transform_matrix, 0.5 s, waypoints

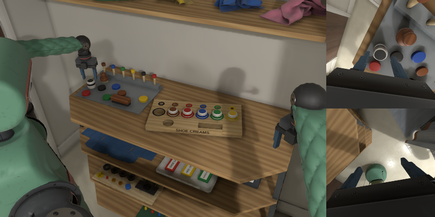R 752 -288 1080, 0 0 -100, 0 -100 0, 110. L 528 875 874, 0 0 -100, 73 -68 0, 61. Camera 101 -636 1773, 41 68 -61, 84 -54 -5
right matrix: 1.000 0.000 -0.002 0.752 0.000 -1.000 -0.001 -0.288 -0.002 0.001 -1.000 1.080; gripper: 0.110
left matrix: 0.683 0.731 0.000 0.528 0.731 -0.683 0.000 0.875 0.000 0.000 -1.000 0.874; gripper: 0.061

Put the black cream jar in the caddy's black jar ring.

left matrix: 0.682 0.731 0.000 0.527 0.731 -0.682 0.002 0.874 0.001 -0.001 -1.000 0.841
